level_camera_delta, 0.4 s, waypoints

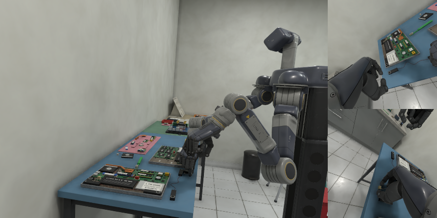R 149 389 967, 0 100 0, -37 0 -93, 7, tips 15 31 124, 16 62 125, 6 44 74, -10 40 66, -21 39 59. L 134 254 765, 0 100 1, 100 0 2, 4, tips 18 -34 107, 18 -61 108, 7 -44 74, -10 -40 66, -21 -39 59. Base. Camera 404, 1 11 99, 100 -7 0

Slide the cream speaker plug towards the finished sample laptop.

R500502500500500500493t500508501i500495501m499500500r499500500l500500500 L500500500500500500499t499500500i500499500m500500500r500500500l500500500 B500500500
